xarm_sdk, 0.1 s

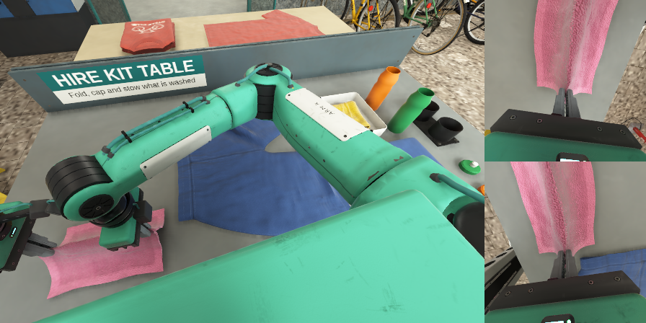R 322 145 82, 1 -1 -100, 99 -12 1, 4. L 346 346 82, -1 0 -100, -99 13 1, 4. Base. Camera 123 -20 544, 55 -19 -82, -32 -95 0
right.set_servo_cartesian([321.8, 145.0, 81.8, 179.6, 0.4, 83.0])
right.set_gripper_position(30)
left.set_servo_cartesian([346.5, 346.1, 81.6, 179.5, -0.2, -97.6])
left.set_gripper_position(30)
base.move(0.0, 0.0, 0.0)

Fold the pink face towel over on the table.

right.set_servo_cartesian([327.4, 144.2, 108.0, 179.6, 0.5, 83.0])
right.set_gripper_position(0)
left.set_servo_cartesian([352.0, 345.2, 107.6, 179.5, -0.2, -97.5])
left.set_gripper_position(0)
base.move(-0.1, 0.1, 0.0)
